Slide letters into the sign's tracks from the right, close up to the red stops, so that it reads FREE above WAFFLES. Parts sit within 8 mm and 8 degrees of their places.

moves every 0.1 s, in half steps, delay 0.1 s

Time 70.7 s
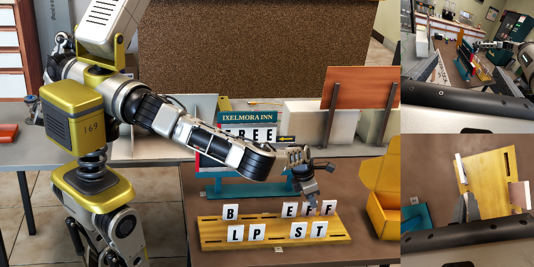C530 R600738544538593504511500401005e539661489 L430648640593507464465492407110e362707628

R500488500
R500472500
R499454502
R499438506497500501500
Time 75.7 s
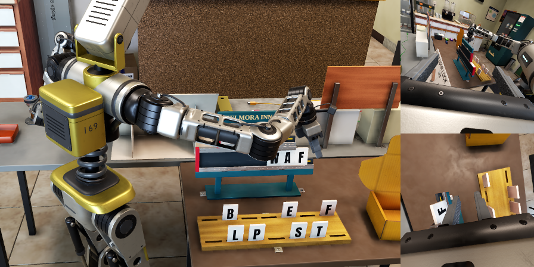C530 R604704564539592493510488401028e546657508 L430648640593507464465492407110e362707628

R541566445509500500500
R541568449512500499500
R536568454512500499500
R529564459509500500500
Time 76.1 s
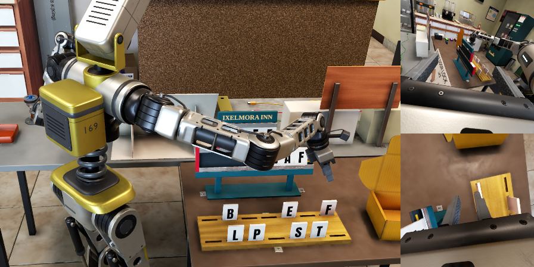C530 R612719552539592500510496401028e543659499 L430648640593507464465492407110e362707628

R522560468
R514548478503500499500
R507534488503500499500
R503516495503500499500
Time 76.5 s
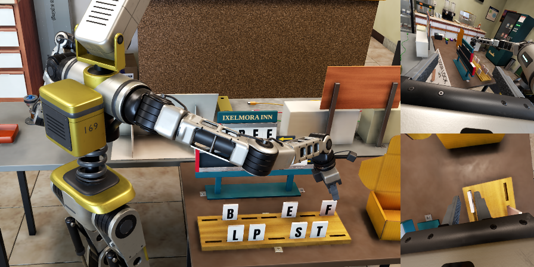C530 R617730546539592504510500401028e542663498 L430648640593507464465492407110e362707628

hold
hold
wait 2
R500508500
R498518499
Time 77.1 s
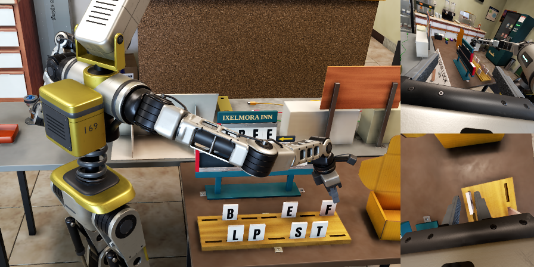C530 R617732546539592504510500401028e542663498 L430648640593507464465492407110e362707628

R498526499
R499528497
R501520498499500502500
R500510500
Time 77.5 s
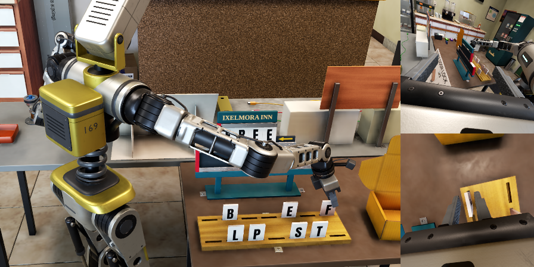C530 R617737545539592504510500401028e542665499 L430648640593507464465492407110e362707628

hold
hold
R500500500500500500471
hold
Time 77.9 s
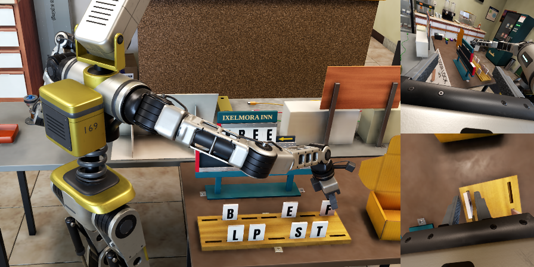C530 R617738545539592504510500401028e542666500 L430648640593507464465492407110e362707628

hold
hold
R500498500
R500488500
R500472500
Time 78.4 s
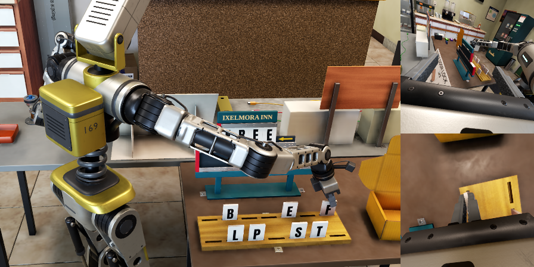C530 R617738545538592504510500401005e542665499 L430648640593507464465492407110e362707628

R501454503498500499500
R499442506
R498426512494500499500
R497416523489500499500
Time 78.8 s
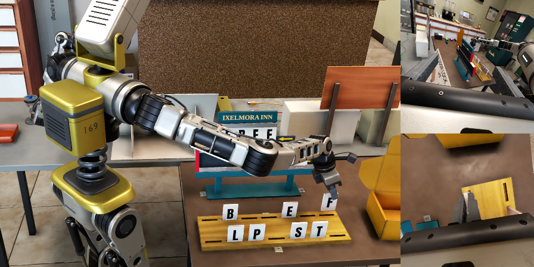C530 R617729546539592503510499401005e542663498 L430648640593507464465492407110e362707628

R492418539489500499500
R487430554488500501500
R484448568488500501500e515488556
R480462580489500499500e516490568
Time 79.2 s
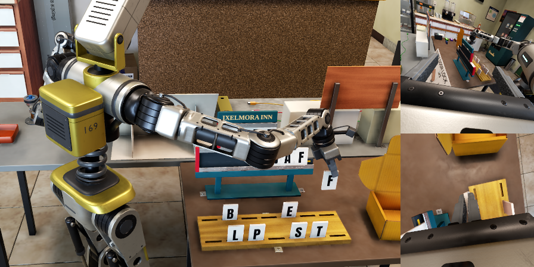C530 R615711554539592496510491401005e545659503 L430648640593507464465492407110e362707628

R480474583489500499500e512494575
R486486581489500499500
R496500575490500497500
R504510568492500498500
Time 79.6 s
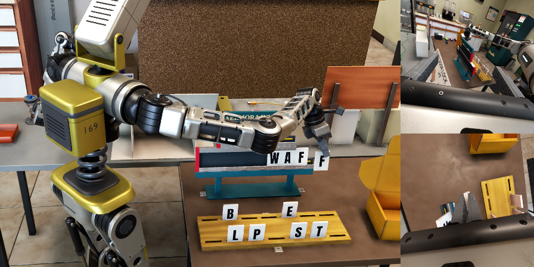C530 R611705572540591488510483402005e547657519 L430648640593507464465492407110e362707628

R504514552
R502510535
R499506515
hold
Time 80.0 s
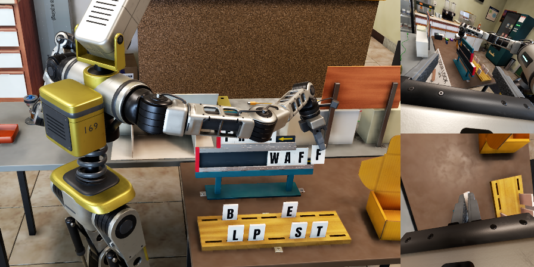C530 R612707583541590485510479403005e546658534 L430648640593507464465492407110e362707628

R500500500
hold
R501500503
R499504511
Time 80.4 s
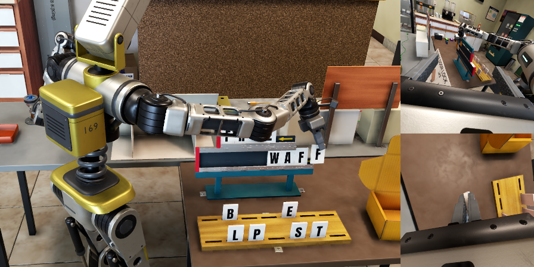C530 R611708584541590485510479403005e546658534 L430648640593507464465492407110e362707628

R498508520
R499514518
R500516509
R498518499
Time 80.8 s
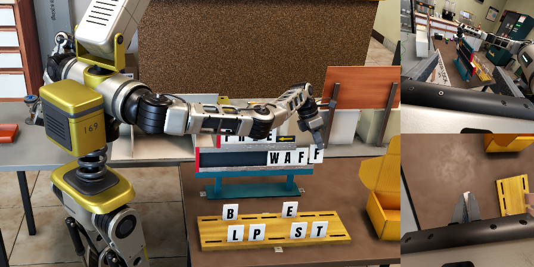C530 R611710587541590485510480403005e545658538 L430648640593507464465492407110e362707628

R497516496
R487510495
R472504496
R462502495
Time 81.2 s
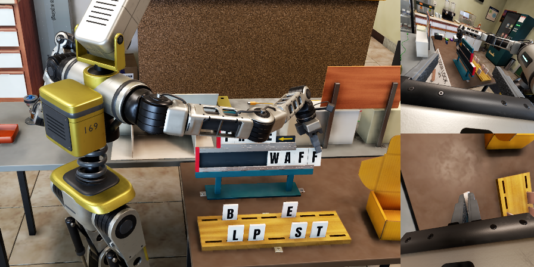C530 R609712587541590485510480403005e545660536 L430648640593507464465492407110e362707628

R458502493
R462502495
R466502495
R477502497
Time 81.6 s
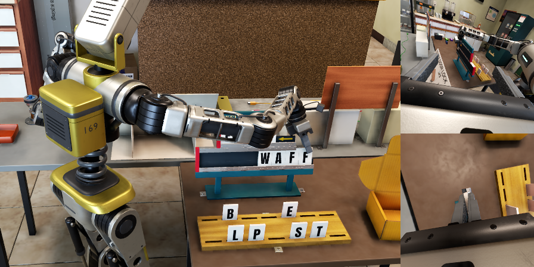C530 R601712586541590485510480403005e546661530 L430648640593507464465492407110e362707628

R488502498499500502523
hold
hold
hold
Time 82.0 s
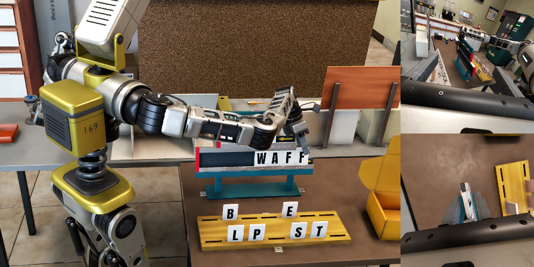C530 R598713585540590485510479403028e546661528 L430648640593507464465492407110e362707628

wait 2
R501488503
R502476505
R505460507
R506452501
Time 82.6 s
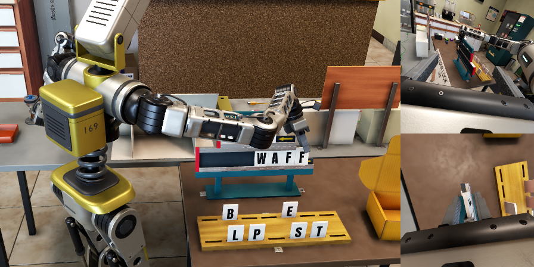C530 R598709586540590485510479403028e546659529 L430648640593507464465492407110e362707628

R503454470
R498464437504500502500
R481480417505500503500
R462496414505500503500
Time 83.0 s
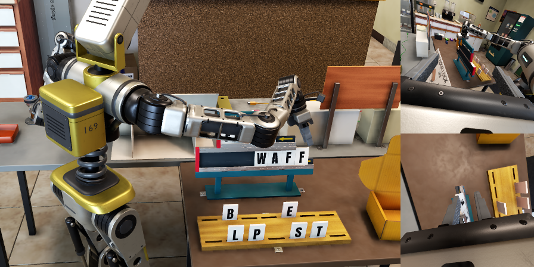C530 R599701580540591486510480402028e547657522 L430648640593507464465492407110e362707628

R449508418505500503500
R442516423505502503500
R436524429505502503500
R434530433505500503500
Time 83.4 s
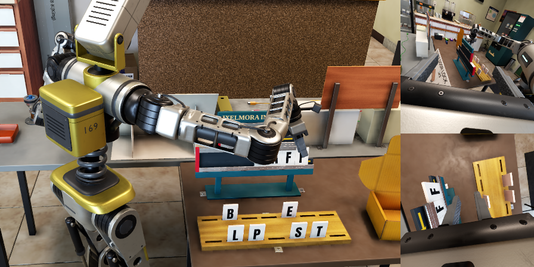C530 R589701562539592490510485402028e544656499 L430648640593507464465492407110e362707628

R430532435504500505500
R430532435504500505500
R430532435505500503500
R430532435505500503500
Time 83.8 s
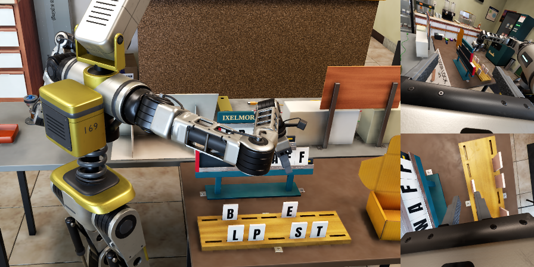C530 R574708547537593493511489401028e536651481 L430648640593507464465492407110e362707628

R432530436504500505500
R432530436504502505500
R432530436505502503500
R432530436505500503500e440454456
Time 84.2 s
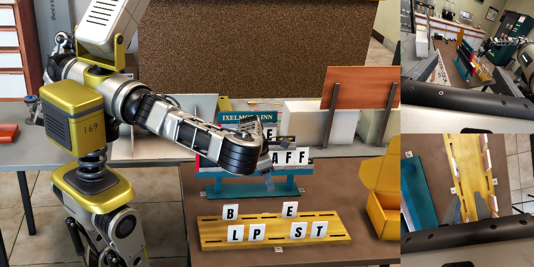C530 R558715533535594497510493401028e524641467 L430648640593507464465492407110e362707628

R434532437507500504500e437456461
R438534439507500504500e441458470
R446542448
R460548460504500502500
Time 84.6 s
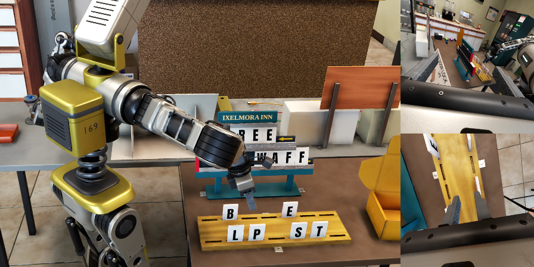C530 R544722519533594501510498401028e511631459 L430648640593507464465492407110e362707628

R476546473
R486534483501500503500
R494518494
hold
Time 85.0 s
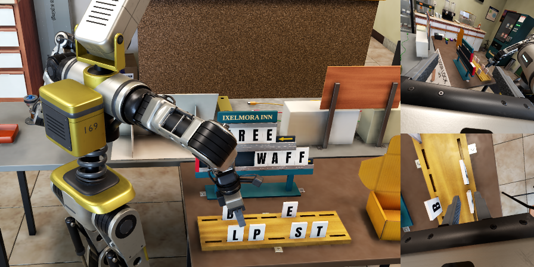C530 R537731512532595503510500401028e510630458 L430648640593507464465492407110e362707628

hold
hold
R501512498
R501524498
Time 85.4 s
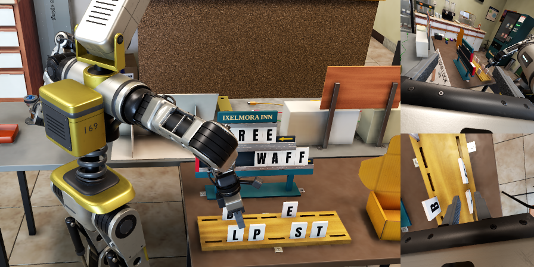C530 R537732512532595503510500401028e510630458 L430648640593507464465492407110e362707628

R500532500
R500532500
R500522500
R500512500
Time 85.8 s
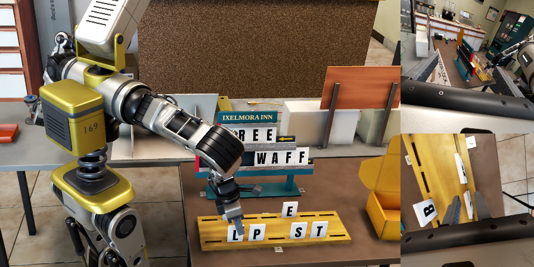C530 R537738512532595503510500401028e514634460 L430648640593507464465492407110e362707628

R500504500
hold
R500500500500500500471
R500500500
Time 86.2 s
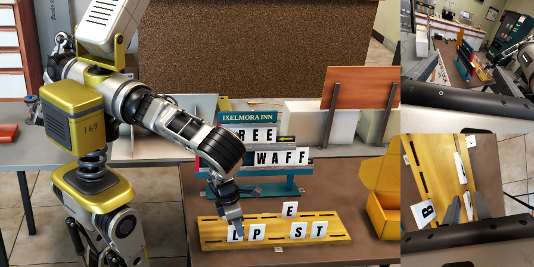C530 R537739512532595503510500401028e515635460 L430648640593507464465492407110e362707628

hold
hold
R500498500
R500488500
R500472500
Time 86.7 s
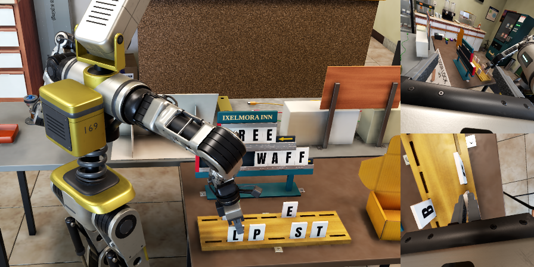C530 R537739512532595503510500401006e515635460 L430648640593507464465492407110e362707628

R498452504
R498434508499500502500
R499422515498500512500
R500418525498500524500
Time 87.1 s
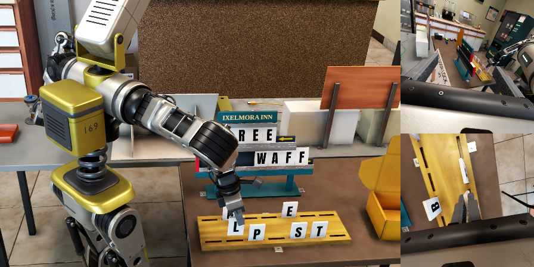C530 R537729513531595503510500401006e509629458 L430648640593507464465492407110e362707628

R522428539497500510500
R554446552493500483500
R577466560492500477500
R585482562492500489500
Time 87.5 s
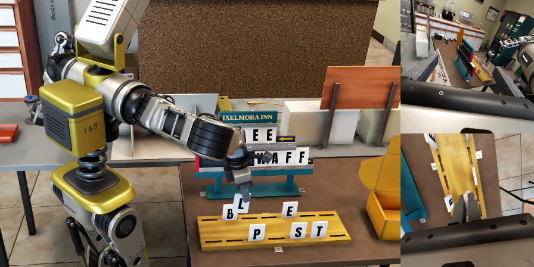C530 R543714521528596500511497401006e510628459 L430648640593507464465492407110e362707628

R587490563495500497500
R585492562496500500500
R585490562496500498500
R585490562495500497500
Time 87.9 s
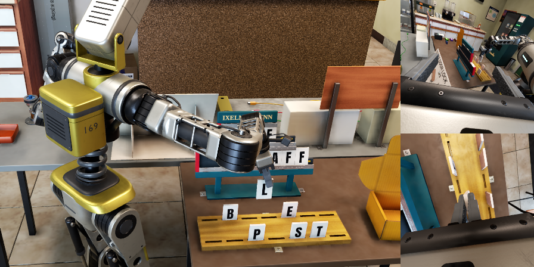C530 R561711534532595495510491401006e526642469 L430648640593507464465492407110e362707628

R585490562495500497500
R587490563495500497500e548546580
R585490562495500497500e541538584
R585490562495500497500e537528588
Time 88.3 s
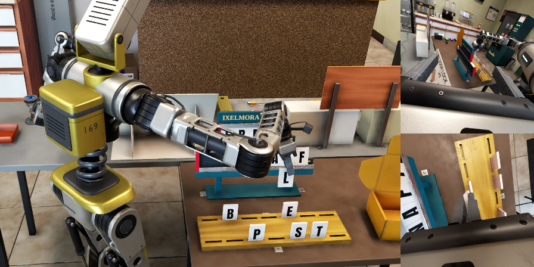C530 R580709548533594491510487401006e538654485 L430648640593507464465492407110e362707628

R586492560496500500500
R588490561496500498500
R585492562495500497500
R579494563493500496500
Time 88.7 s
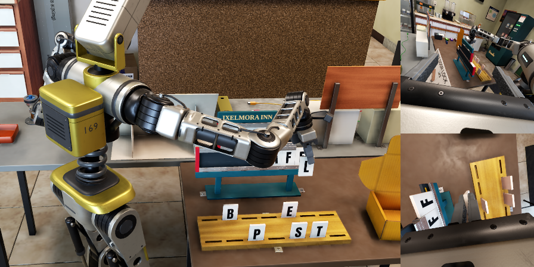C530 R601706563532594487510483402006e546660512 L430648640593507464465492407110e362707628

R560502569
R537512575496498495500
R519514562
R508510545
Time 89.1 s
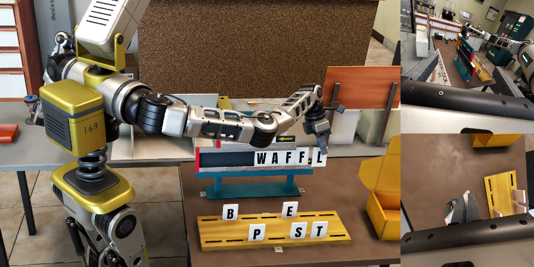C530 R611707577533593484510480403006e546659531 L430648640593507464465492407110e362707628

R503506524
R501502510
hold
hold
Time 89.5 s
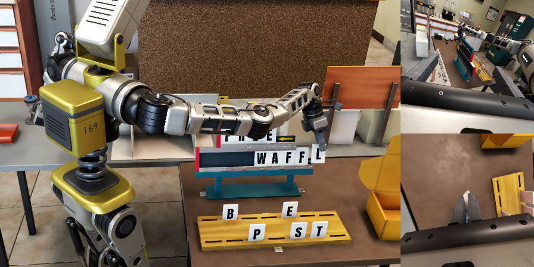C530 R612709583534593484510479403006e545659539 L430648640593507464465492407110e362707628

R499506511
R498512520500502500500
R499514518
R500516509
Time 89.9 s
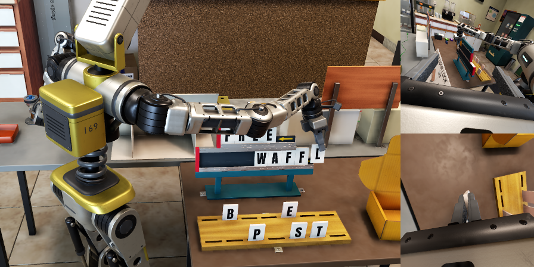C530 R612710586534593484510479403006e544659542 L430648640593507464465492407110e362707628

R499518502
R496516498
R488510496
R480504496
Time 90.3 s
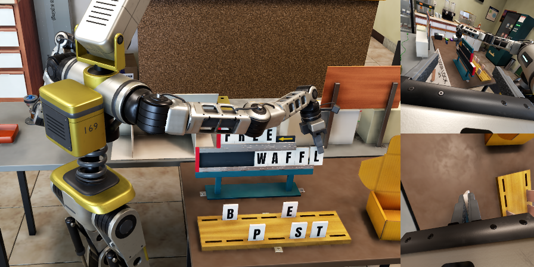C530 R612714587534593484509479403006e543660544 L430648640593507464465492407110e362707628

R469500495499500502500
R463502496
R463502496
R463502496
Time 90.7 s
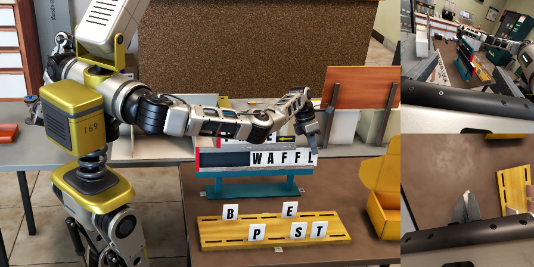C530 R606714586534593483510479403006e545662537 L430648640593507464465492407110e362707628

R468502496
R472502496
R481502497
R489502499500500500522
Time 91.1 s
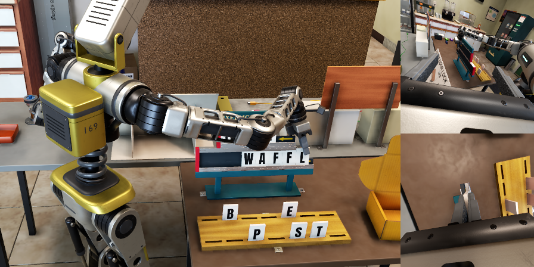C530 R599714585534593483509479403006e545664531 L430648640593507464465492407110e362707628

hold
hold
hold
hold
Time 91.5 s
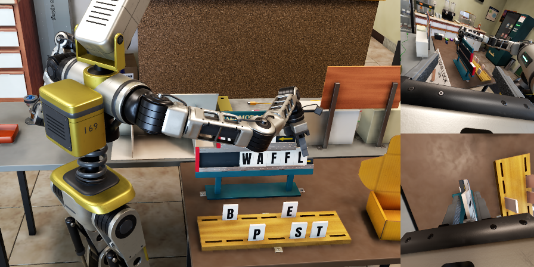C530 R597714585534593483509479403028e545664530 L430648640593507464465492407110e362707628

hold
R501488503
R503474506
R505460507
R507452499
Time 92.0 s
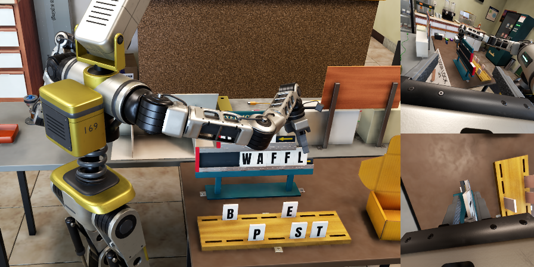C530 R598711586534593483510479403028e545663531 L430648640593507464465492407110e362707628

R506454472503500499500
R504464438507500499500
R497482417509500500500
R489498410509500500500
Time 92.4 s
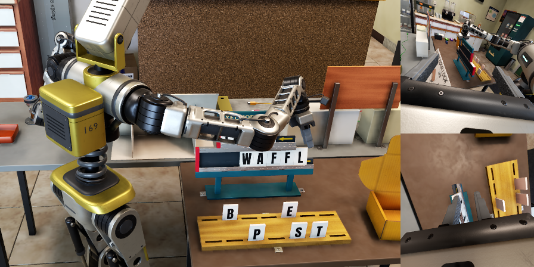C530 R599702577534593487509482402028e547660524 L430648640593507464465492407110e362707628

R479520416509500500500
R472542426510500499500
R467556435510500499500
R465562438509500500500
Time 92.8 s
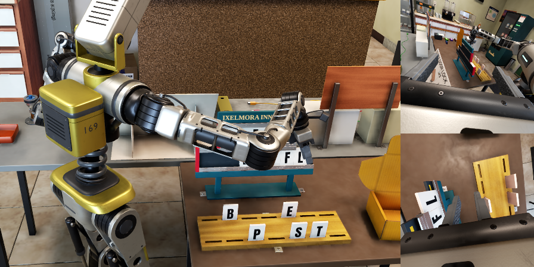C530 R594708559535593494510490401028e544660501 L430648640593507464465492407110e362707628

R463564442511498501500
R466566445511498501500
R473564453509500500500
R481560463
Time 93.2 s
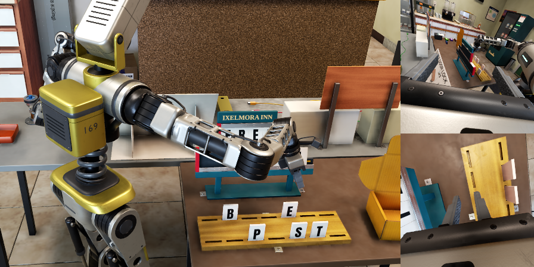C530 R586722547535594501510497401028e537656484 L430648640593507464465492407110e362707628

R491548475504500500500
R496532486
R498516492
hold
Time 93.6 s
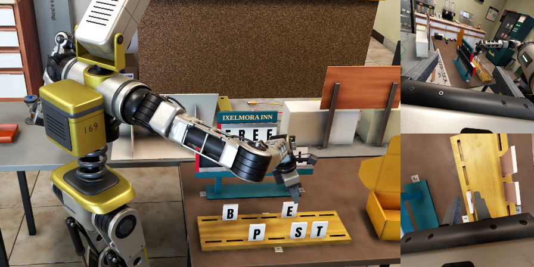C530 R584731542535594504510500401028e534655479 L430648640593507464465492407110e362707628

hold
hold
R501510503
R501522503501500498500
R500532500
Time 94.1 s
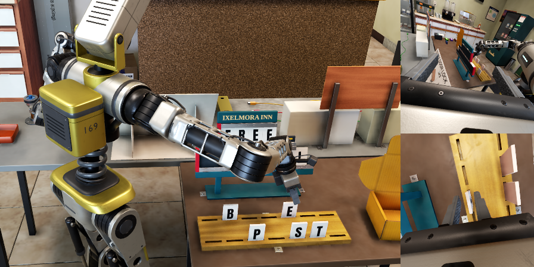C530 R584732542535594504510500401028e534655480 L430648640593507464465492407110e362707628

R499532497
R500522500
R499510502
R500504500
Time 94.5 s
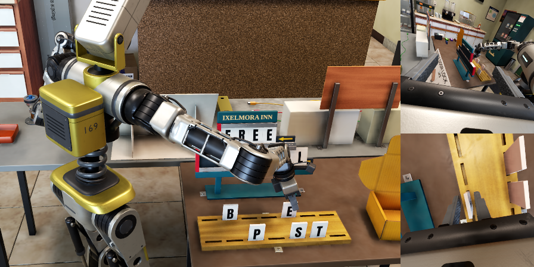C530 R584738542536593504510500401028e535658481 L430648640593507464465492407110e362707628

hold
hold
R500500500500500500472
hold
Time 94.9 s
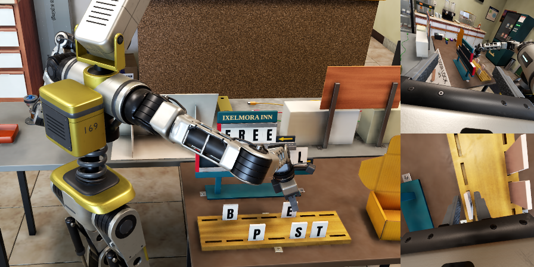C530 R584739542536593504510500401028e535658481 L430648640593507464465492407110e362707628

hold
hold
R500498500
R500486500
R499472502
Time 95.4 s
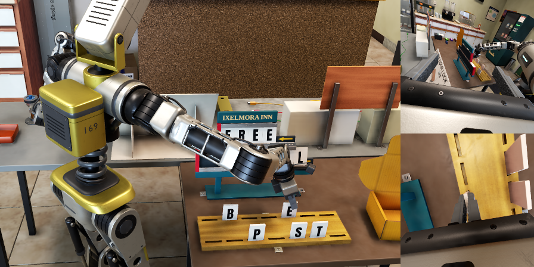C530 R584738542536593504510500401005e535657481 L430648640593507464465492407110e362707628

R498456504
R501440507498500499500
R501422514494500499500
R504414522491500500500
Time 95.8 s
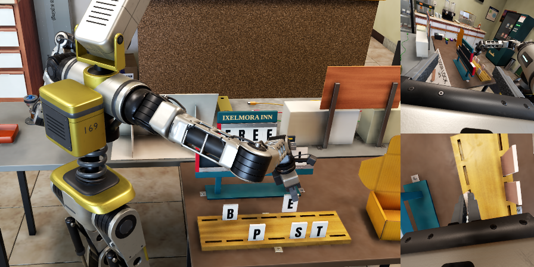C530 R584729543536593503510500401005e534655479 L430648640593507464465492407110e362707628

R519422537491500500500
R537436549491500500500
R553454558489500499500e534528575
R564470562489500499500e534524589
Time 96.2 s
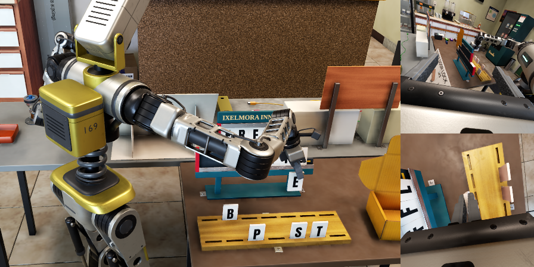C530 R588712551536593497510493401005e538657486 L430648640593507464465492407110e362707628

R568478564492500498500e533516599
R568482564492500498500
R562484566492500498500
R553492565490500497500
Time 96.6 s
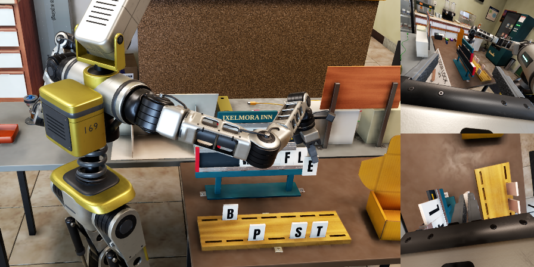C530 R602707564536593491510486401005e545661508 L430648640593507464465492407110e362707628

R538504568493500496500
R520512568495500497500
R508514552
R502512535
